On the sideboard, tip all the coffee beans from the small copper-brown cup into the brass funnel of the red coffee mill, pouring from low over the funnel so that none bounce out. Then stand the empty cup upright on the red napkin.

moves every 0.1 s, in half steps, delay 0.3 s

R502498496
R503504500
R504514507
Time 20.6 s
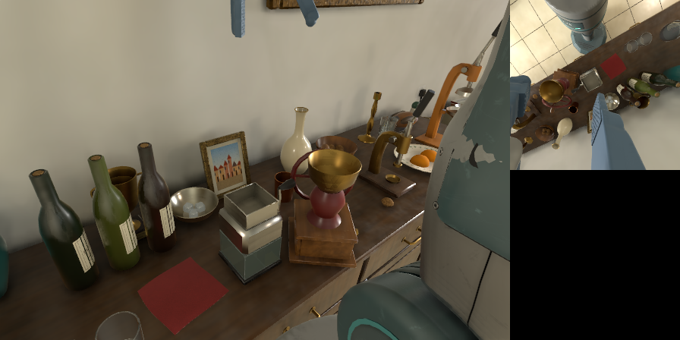C532 R498515373501600500401500514090e534447285

R505534523499496501500
R507554537497490500500
R509570547494482500500
R510578551490474501500
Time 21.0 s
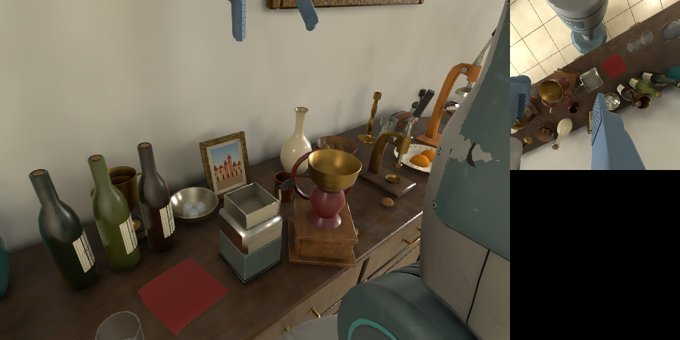C532 R499517374500600500401500513090e534447286

R508578550489468500500
R510576548489466500500
R510574548487464498500
R511576550487464498500
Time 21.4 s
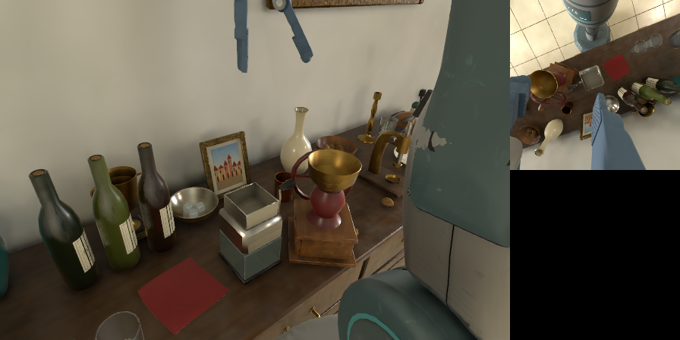C532 R500532385500600494400500498090e530449298

R510578551489466497500
R510576551490466495500
R510576551489466494500
R513576551489466494500
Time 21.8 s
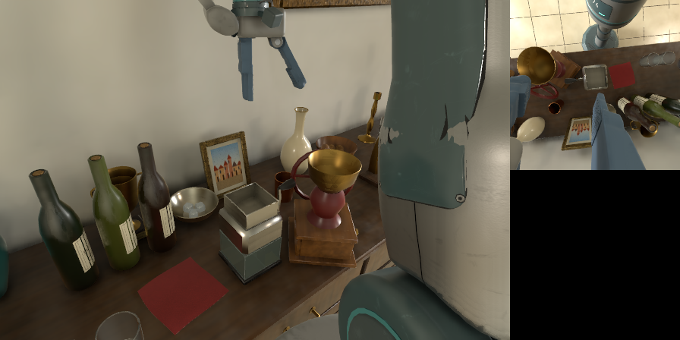C532 R502549396504599484404500472090e526456316

R514578553489464494500
R514578553492464494500
R513578551492466491500
R513576551492466491500
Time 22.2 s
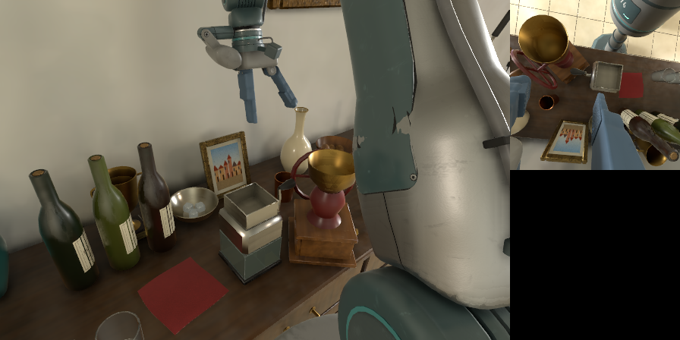C532 R504566407513596477414500449090e521467334

R514576553493464490500
R516574551493464490500
R517572547495466489500
R518570546495466489500
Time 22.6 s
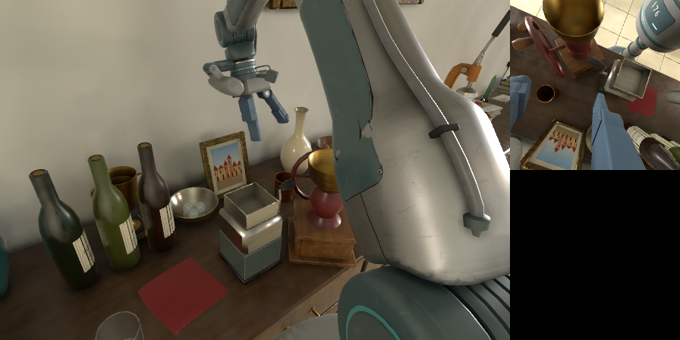C532 R507583419525593474430499429090e516482349

R520568544495464489500
R521566543495464489500
R523564539496464487500
R523562536499464487500
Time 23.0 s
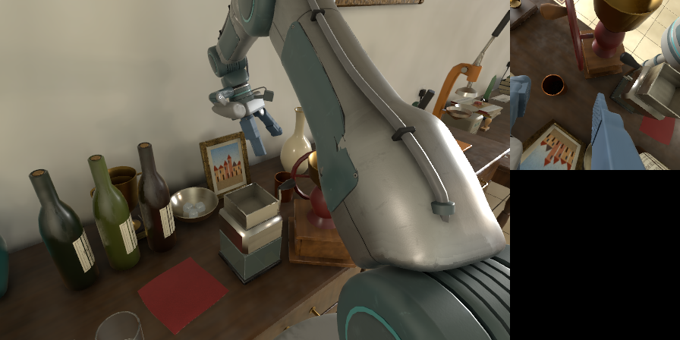C532 R510599429539589477450499413090e511499360

R526562530500468489500
R530562526500472489500
R529554519500478492500
R524536511
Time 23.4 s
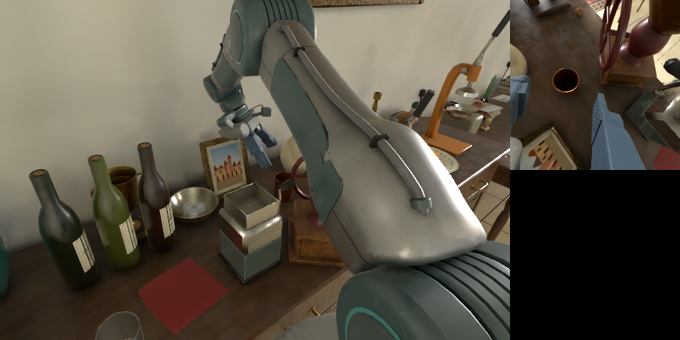C532 R514613438551585485474499404090e508513366

R516518502501496499500
hold
hold
hold
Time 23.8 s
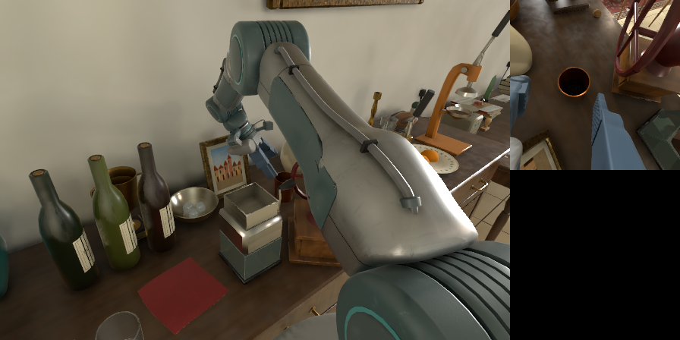C532 R520623442557582491486499401090e508521369

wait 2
R503496497
R504494496
hold
R503494494
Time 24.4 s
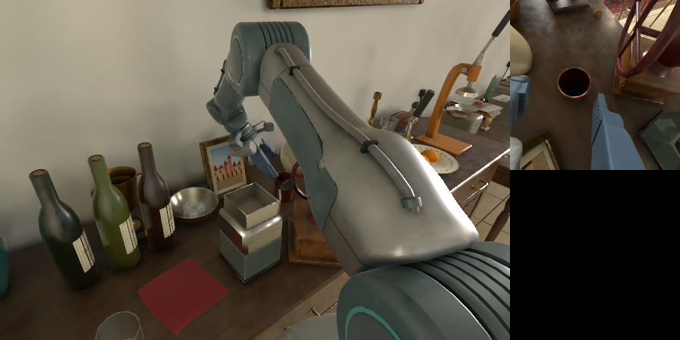C532 R520624442557582492486500401090e508522369

hold
hold
R509506497
R514518498
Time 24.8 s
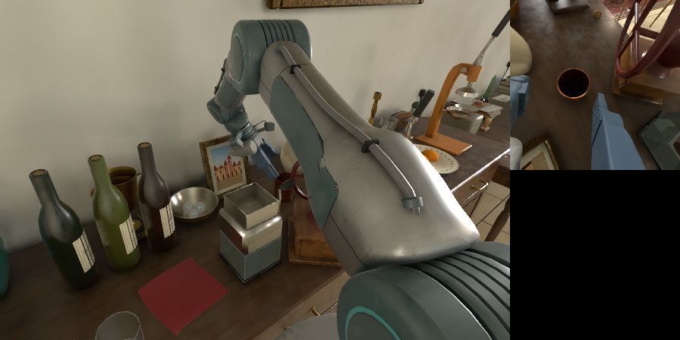C532 R520623441557582492486500401090e508521369

R524534496
R531544498
R534544498
R531540501
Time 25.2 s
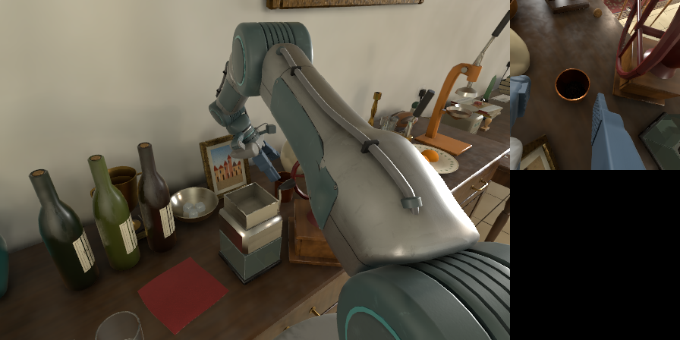C532 R522626441557582492486500401090e509522369

R527532502
R523524503
R517516503
R513510502
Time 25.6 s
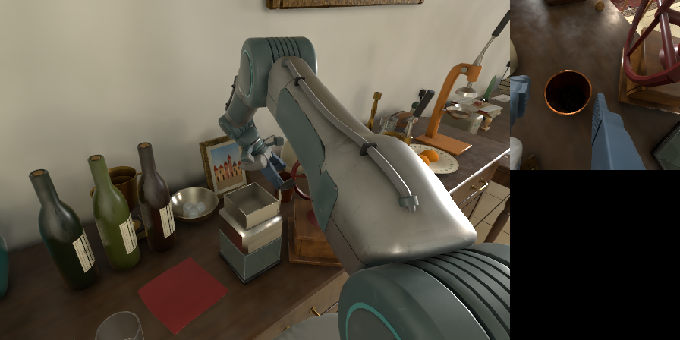C532 R528636442557582491486500401090e511527371

R507504499
hold
hold
R501496499501500501460
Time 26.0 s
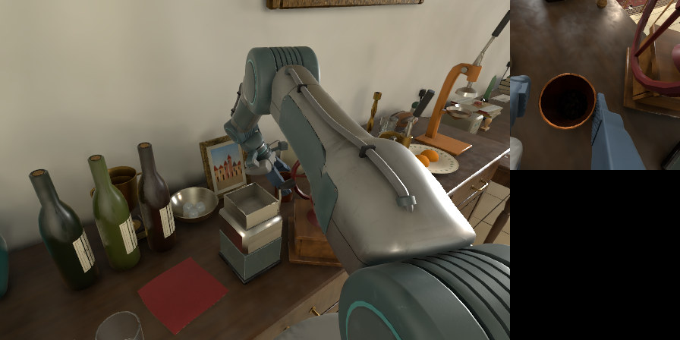C532 R531639443557582492486500401090e513531372

R501496499501500501460
R503498497500500500460
R503498497
R502498496500500500460
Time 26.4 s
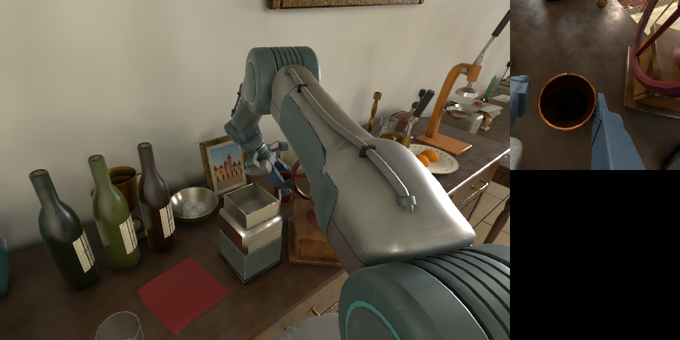C532 R531640443557582492486500401090e513531372

R502498496500500500490
R502498496500500500490
R503498497500500500490
hold
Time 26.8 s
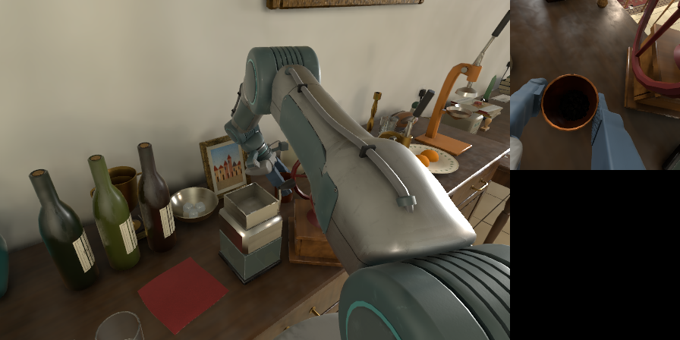C532 R531640443557582492486500401072e513531372

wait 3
R500488497
R496476498
R489460497
R482450495
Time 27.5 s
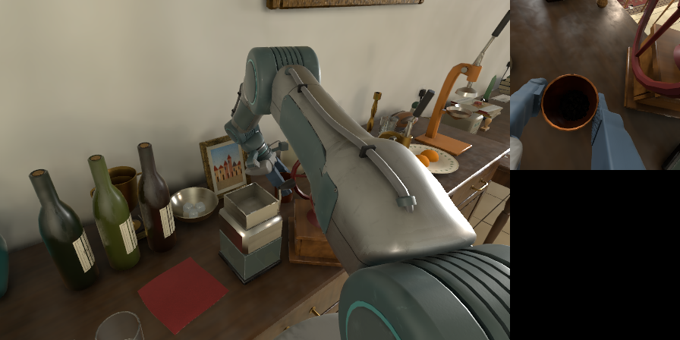C532 R531640443557582492486500401072e513531372

R473440489
R468432484
R467422474500500503500
R468414464500500508500
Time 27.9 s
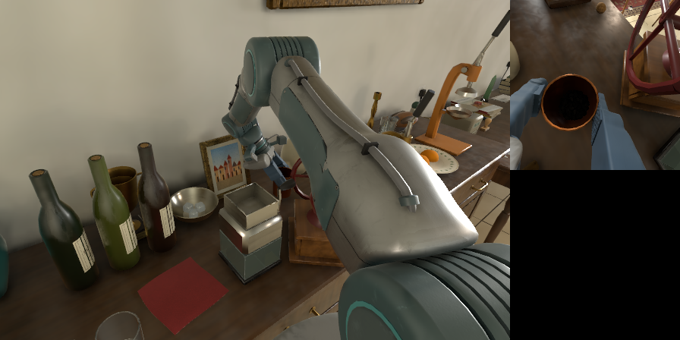C532 R529633443557582492486500401072e512526371

R474414458502500520500
R480418453503502530500
R489422447503502535500
R495422445505502537500
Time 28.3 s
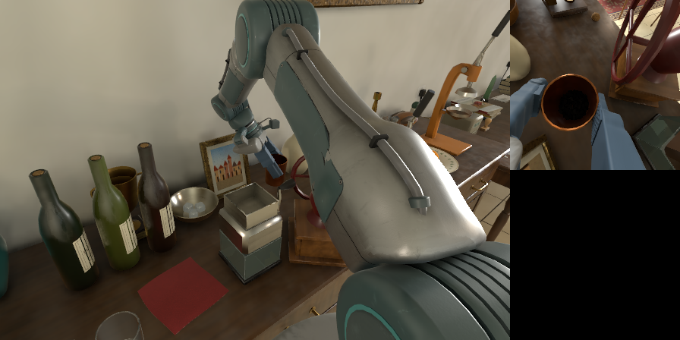C532 R522618438555583493487500401072e510512366

R500422439505502537500
R505422435505500537500
R512422431503500538500
R518424428503500538500
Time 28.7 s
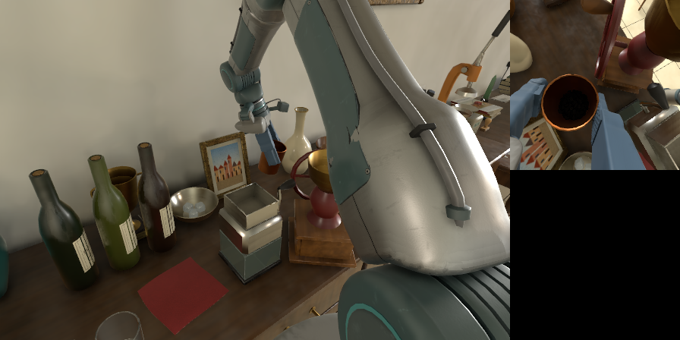C532 R518602428535594496486501401072e517488354

R525430427503500538500
R530438427505502537500
R534446432503502533500
R534456440502500526500
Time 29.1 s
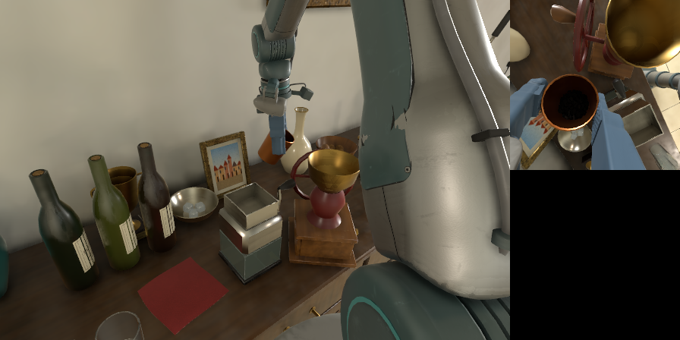C532 R520587414509600499487500401072e528468337

R527470455501500516500
R519482471
R510492485
hold
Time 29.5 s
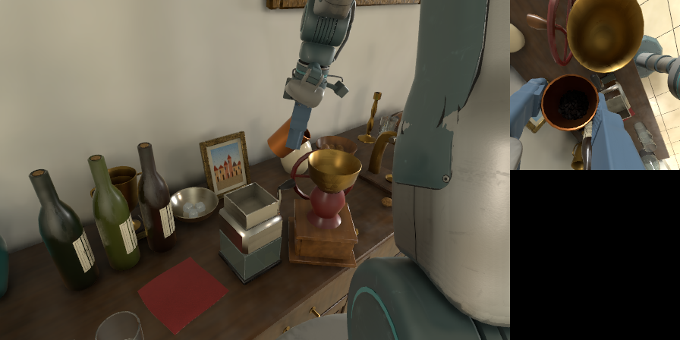C532 R526576400486599502486500401072e537457320

hold
hold
hold
hold
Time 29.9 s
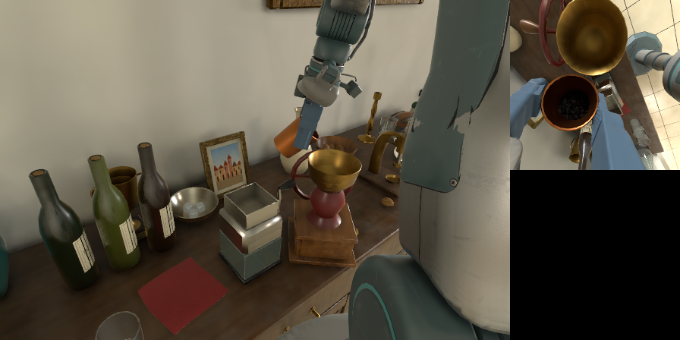C532 R529574397483599502486500401072e539455317

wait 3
R500498497503500506500
R501498499503500511500
R503500497502500520500
R506502497503500527500
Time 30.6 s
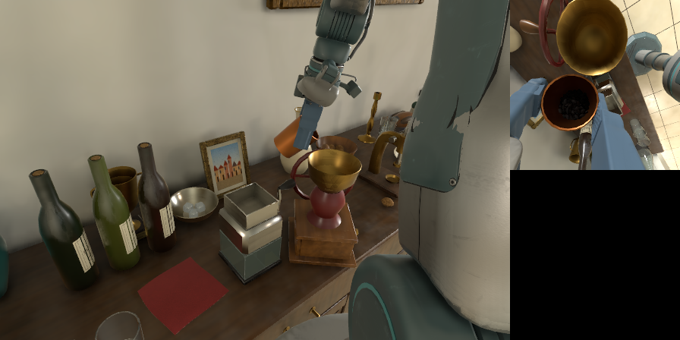C532 R529574397483599502486500401072e539455317

R509504497505500531500
R510504496506500536500
R510502496506500538500
R510500496506500538500
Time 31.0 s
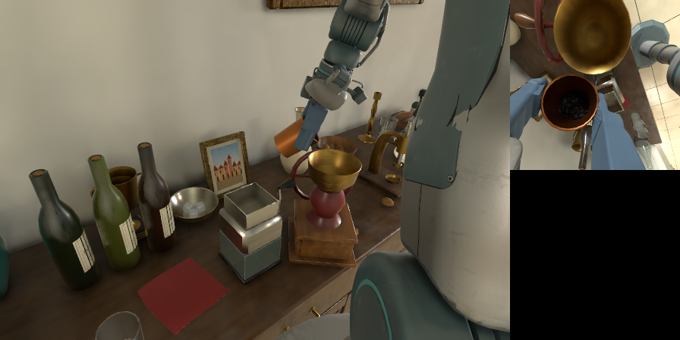C532 R529574397471596504486500401072e542456318

R510500496505500537500
R511498497505500537500
R513496496505500537500
R513496496507500537500
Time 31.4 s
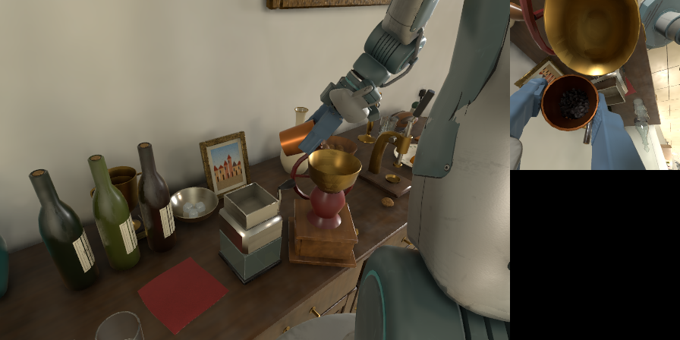C532 R531576396447584508486500401072e549458321

R513494496506500536500
R513494496505500534500
R511494497505500531500
R507494496505500528500
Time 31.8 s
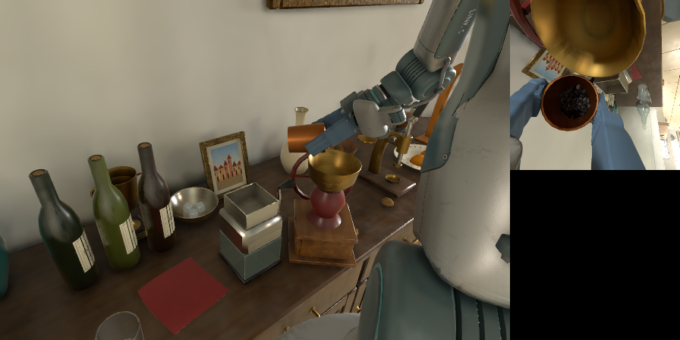C532 R534576396426567511486500401072e558463327

R504494496504500524500
R504494496502500520500
R504494496502500520500
R506494497502500520500
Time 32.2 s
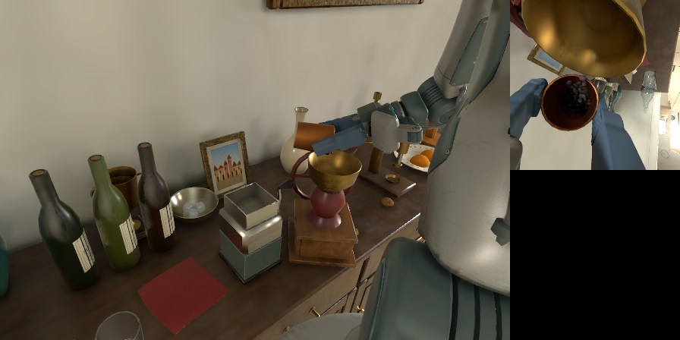C532 R536575396413548513486501401072e566470333

R506494497502500520500
R506494497504500518500
R504494496504500518500
R506494497502500520500
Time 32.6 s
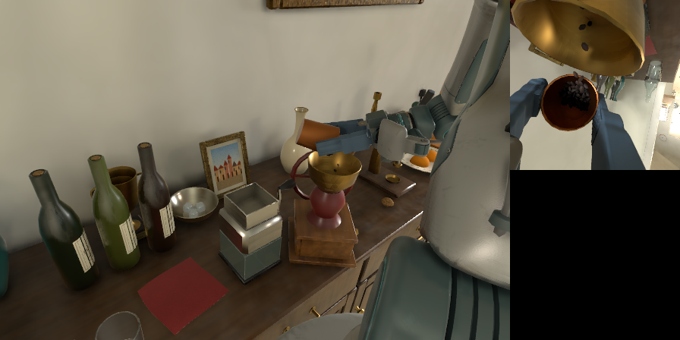C532 R538574395407534513486500401072e572475337

R506494497502500520500
R506494497502500520500
R504492496504500518500
R504492496504500518500
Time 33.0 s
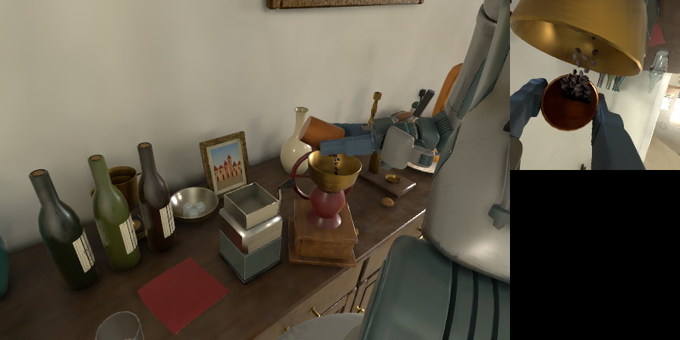C532 R539573395403521514486500401072e576480341

R506492497504500518500
R506492497502500520500
R504492496501500516500
R502494496503500511500
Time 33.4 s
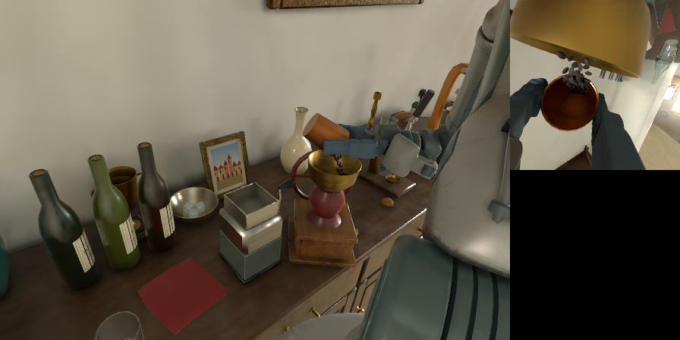C532 R541572395401507514486500401072e580486344

R500494497
hold
R497498497500500500500
hold
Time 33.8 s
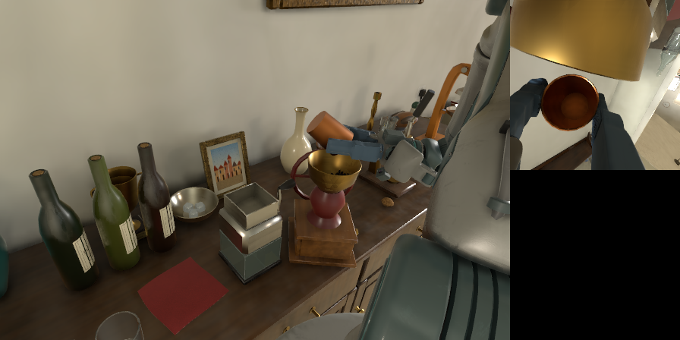C532 R543571395401495514486500401072e582490346

hold
hold
R496496498
R493496498
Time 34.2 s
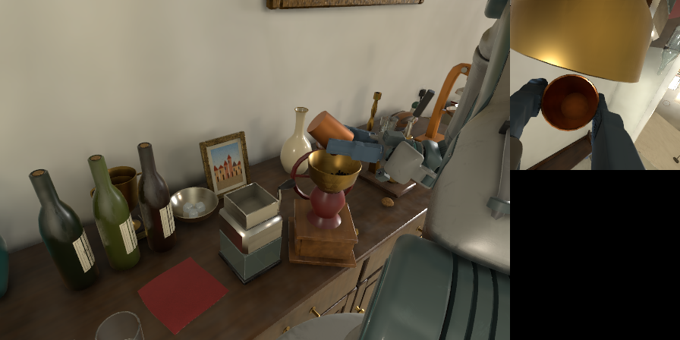C532 R543571395401494514486500401072e583491347

hold
R496498498
hold
hold
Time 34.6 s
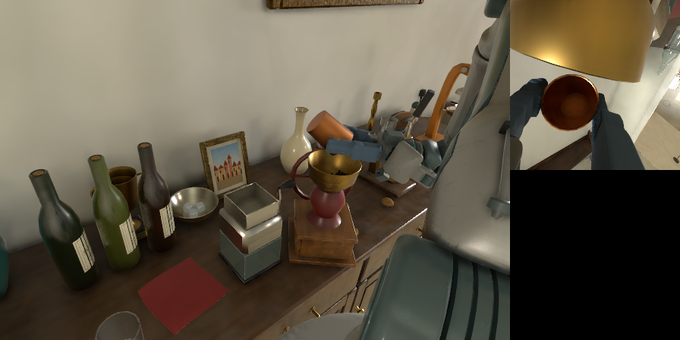C532 R542571395401494514486500401072e582491347

R494486497500498497500
R490474493499498493500
R481470488498498483500
R474472484497498473500
R468476481497496465500
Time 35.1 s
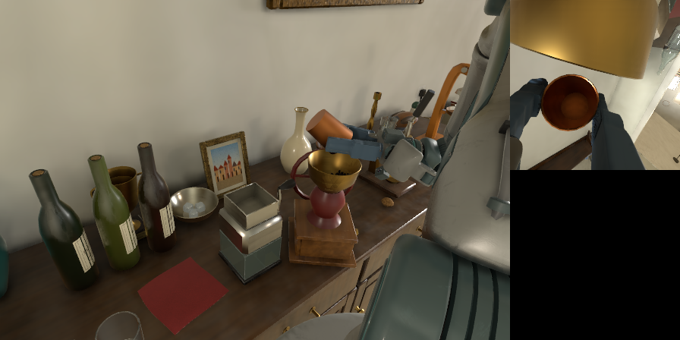C532 R542569395401496513487500401072e582490346

R467484479497494462500
R462490478497494462500
R460492478497496462500
R455496473498496460500
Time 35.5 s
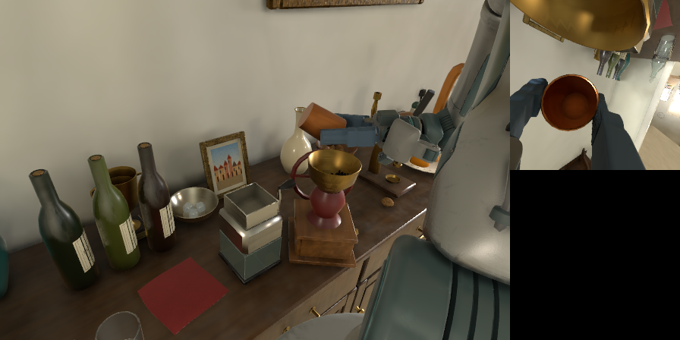C532 R537565392402516511488500401072e575477339

R454500472498496460500
R450504470498496460500
R448508472498494460500
R446512469498494460500
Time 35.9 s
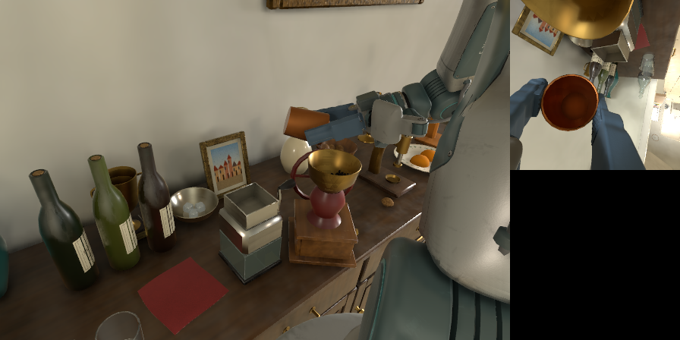C532 R528564387410543508492500400072e563464328

R447516467497496462500
R446520466500496462500
R444524464500494462500
R444528464500494462500
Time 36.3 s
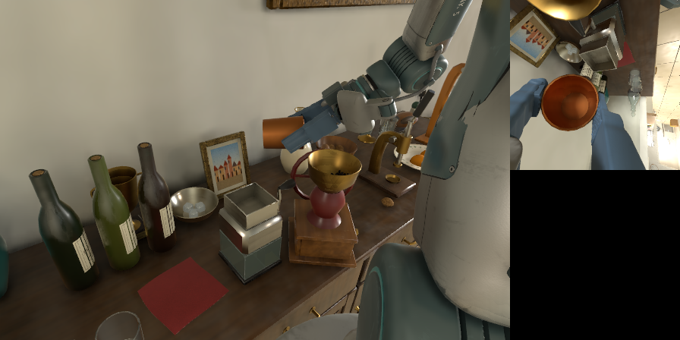C532 R517567381426567503496500400072e550456316

R444530464500496462500
R444534464500496462500
R444538464500496462500
R447540467501496463500
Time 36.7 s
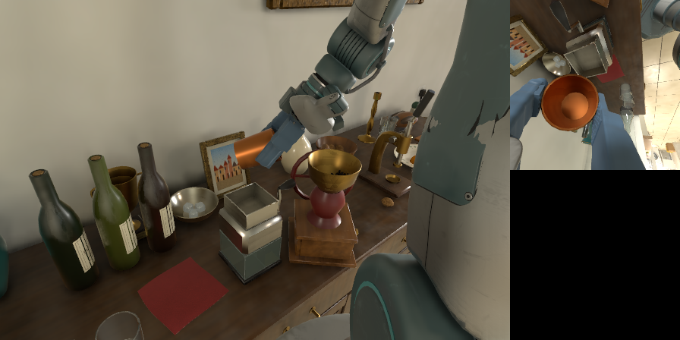C532 R506573374448585500499500400072e540451307

R451540469502496465500
R457542469502496468500
R461542471501496469500
R463544472501496469500
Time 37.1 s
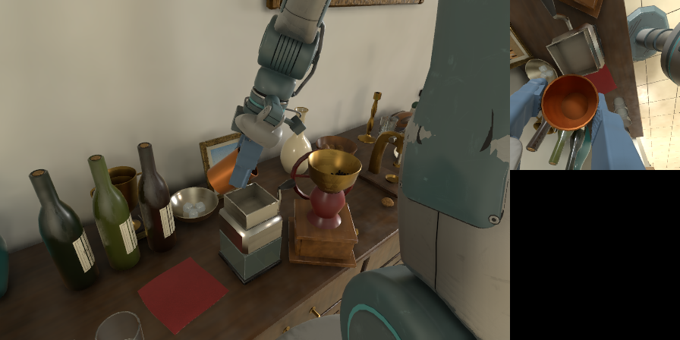C532 R494581368473596500502500400072e531451304

R461546473502496468500
R460552472502496465500
R461558471504496463500
R464562474504496463500
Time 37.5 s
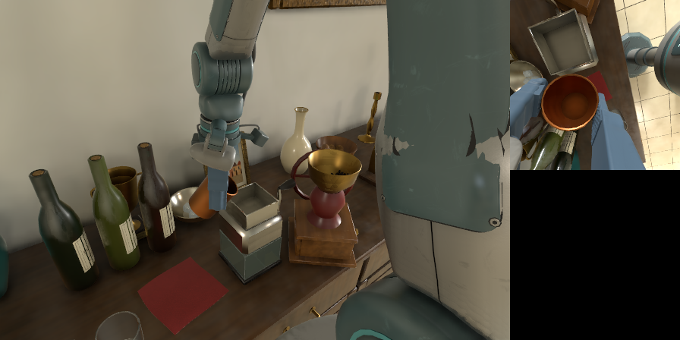C532 R485591363497600500506500400072e520454308

R468564475504496463500
R471566478504496463500
R472568479504496463500
R475576479505496465500
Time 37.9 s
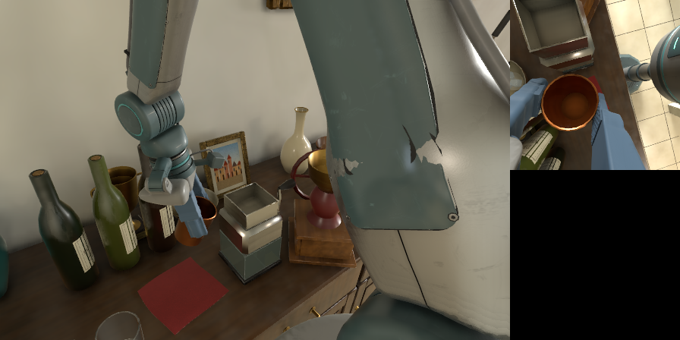C532 R477604357524597502509500400072e502462315

R479584481504498469500
R486580485503498477500
R492568491502498487500
R497554494
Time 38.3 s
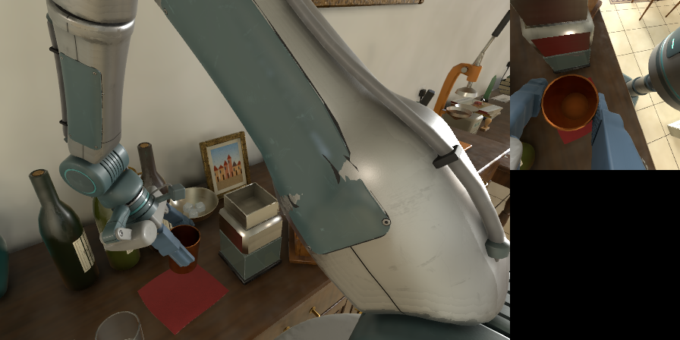C532 R471620354549587506511500401072e480478320

R500542497
R501530499501500501500
R501524499
R500516497
